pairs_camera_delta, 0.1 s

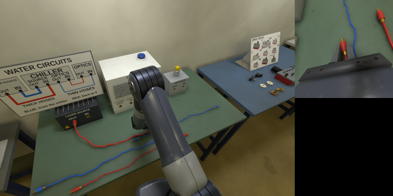R 93 167 890, 62 19 76, 53 61 -59, 19. Base. Camera 772, 0 -69 -72

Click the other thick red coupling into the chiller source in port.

position x=+0 y=-1 z=-1 rotation rx=+0.1 ry=-0.1 rz=+0.1 grip=-19 | base forward=+0 left=+0 turn_left=+0.0
